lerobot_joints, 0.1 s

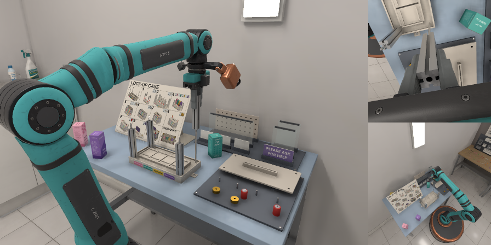R joints 17 -19 103 0 96 84, 433 -111 1094, 0 0 -100, 98 -19 0, 22. Base. Camera -402 -427 1377, 85 37 -37, 40 -92 -1
{"j1.pos": 16.7, "j2.pos": -19.1, "j3.pos": 103.1, "j4.pos": 0.2, "j5.pos": 96.2, "j6.pos": 84.3, "grip.pos": 20, "forward.pos": 0.0, "left.pos": 0.0, "turn_left.pos": 0.0}

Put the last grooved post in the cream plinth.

{"j1.pos": 16.7, "j2.pos": -19.3, "j3.pos": 105.1, "j4.pos": 0.2, "j5.pos": 94.4, "j6.pos": 84.3, "grip.pos": 0, "forward.pos": 0.1, "left.pos": 0.1, "turn_left.pos": 0.0}
